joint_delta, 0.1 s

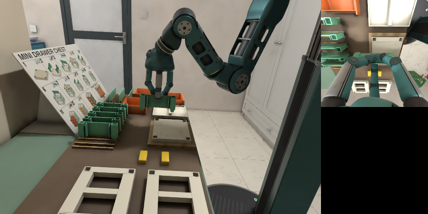R joints -44 13 124 -32 -106 -145, 376 212 136, 1 1 -100, -99 14 -1, 0, tips 0 -6 151, 5 3 151, -10 6 153. Torso joints 662. Base. Camera 138 769 345, 35 -86 -38, -92 -40 5

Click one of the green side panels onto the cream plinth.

R523407561515531499530t500523484i471483475m533481472 B500500500
